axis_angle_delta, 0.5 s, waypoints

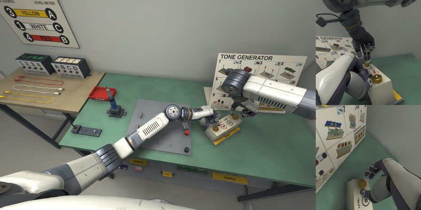R 549 -302 949, 0 1 -100, 10 -99 -1, 35, tips 16 22 125, 23 72 126, 6 72 125, -10 40 66, -22 39 59. L 493 -207 917, -12 -74 -66, -47 63 -62, 0, tips 21 -44 80, 16 -54 126, 7 -44 74, -10 -40 66, -22 -39 60. Base. Camera 124 13 1447, 64 10 -76, 15 -99 0

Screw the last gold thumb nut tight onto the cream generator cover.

right position: 0.2 0.1 -2.0; rotation: 0.19 0.98 0.02 0.1; gripper: 3.5; thumb: 0.0 0.0 0.0; index: 0.0 0.1 0.0; middle: 0.0 0.0 0.0; little: 0.0 0.0 0.0
left position: 0.0 0.0 -0.9; rotation: 0.91 0.42 -0.05 0.8; thumb: 0.0 0.0 0.0; index: 0.0 0.5 -0.2; middle: 0.0 0.0 0.0; ring: 0.0 -0.1 0.0; little: 0.0 0.0 0.0
base: 0.0 0.0 0.0
